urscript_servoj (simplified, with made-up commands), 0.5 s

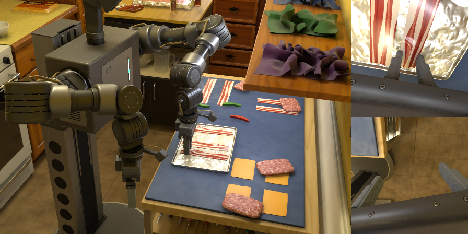R joints 141 57 -135 128 -74 20 -51, 400 -400 112, 0 0 -100, 42 -91 0, 110. L joints 109 -5 -107 104 -67 14 30, 422 -30 26, 0 0 -100, 17 -99 0, 27. Torso joints 662. Base. Camera 872 -1229 916, -33 79 -51, 92 39 1
right: servoj([2.4681, 0.9866, -2.3594, 2.2298, -1.3000, 0.3561, -0.8974])
right: rq_move(0)
left: servoj([1.9067, -0.0936, -1.8749, 1.8226, -1.1628, 0.2384, 0.5170])
left: rq_move(192)
set_torso([0.662])
set_base([0.000, 0.000, 0.0000])

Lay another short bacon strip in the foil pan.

right: servoj([2.4693, 0.9866, -2.3588, 2.2321, -1.3004, 0.3564, -0.8952])
left: servoj([1.9522, -0.0691, -1.8412, 1.8383, -1.1826, 0.2852, 0.5144])
